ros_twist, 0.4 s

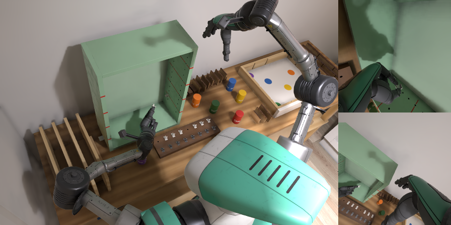R 467 -169 558, 0 0 -100, 100 0 0, 96, tips 15 -12 123, 21 106 124, 4 106 125, -13 107 122, -28 104 102. L 581 -20 138, 64 -72 28, -46 -6 89, 2, tips 16 -34 124, 16 -57 126, 7 -44 68, -10 -41 61, -21 -40 55. Base. Camera -32 327 1126, 47 -34 -81, -46 -88 10

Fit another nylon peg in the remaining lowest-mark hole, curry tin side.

right_twist: {linear: {x: 0.000, y: 0.000, z: 0.000}, angular: {x: 0.00, y: 0.00, z: 0.00}}
right_gripper: {position: 0.096}
right_thumb: {thumb_x: 0.000, thumb_y: 0.000, thumb_z: 0.000}
right_index: {index_x: 0.000, index_y: 0.000, index_z: 0.000}
right_middle: {middle_x: 0.000, middle_y: 0.000, middle_z: 0.000}
right_ring: {ring_x: 0.000, ring_y: 0.000, ring_z: 0.000}
right_little: {little_x: 0.000, little_y: 0.000, little_z: 0.000}
left_twist: {linear: {x: -0.004, y: -0.015, z: 0.000}, angular: {x: 0.41, y: -0.47, z: -0.35}}
left_gripper: {position: 0.000}
left_thumb: {thumb_x: 0.000, thumb_y: 0.000, thumb_z: 0.000}
left_index: {index_x: 0.000, index_y: 0.000, index_z: 0.000}
left_middle: {middle_x: 0.000, middle_y: 0.000, middle_z: 0.000}
left_ring: {ring_x: 0.000, ring_y: 0.000, ring_z: 0.000}
left_little: {little_x: 0.000, little_y: 0.000, little_z: 0.000}
cmd_vel: {linear: {x: 0.000, y: 0.000}, angular: {z: 0.000}}
